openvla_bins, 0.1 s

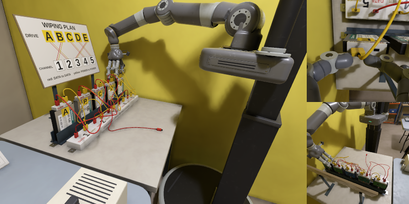R -247 -204 1103, 8 93 37, -29 37 -88, 16, tips 0 -20 157, 30 95 176, 0 19 161, -30 95 176. Base. Camera 454, 8 -92 -39

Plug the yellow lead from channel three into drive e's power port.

129 128 128 128 128 128 2 128 128 128 128 128 128 128 128 128 128 128 128 128 128 128
